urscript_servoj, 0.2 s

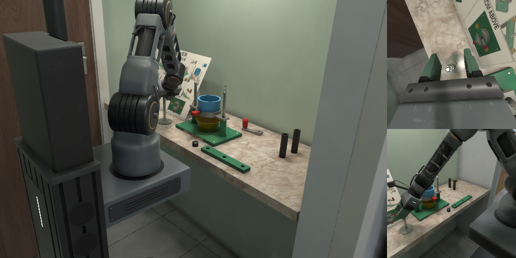R joints -37 31 111 -90 -25 -118, 437 382 116, 18 67 -72, 96 -27 0, 50. Torso joints 460. Base. Camera -402 -776 591, 60 69 -40, 76 -65 2
servoj([-0.6411, 0.5388, 1.9423, -1.5791, -0.4443, -2.0676])
rq_move(120)
set_torso([0.460])
set_base([0.000, 0.000, 0.0000])

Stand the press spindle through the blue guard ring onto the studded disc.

servoj([-0.6407, 0.5444, 1.9401, -1.5729, -0.4442, -2.0761])
rq_move(229)
set_base([0.000, 0.000, 0.0005])
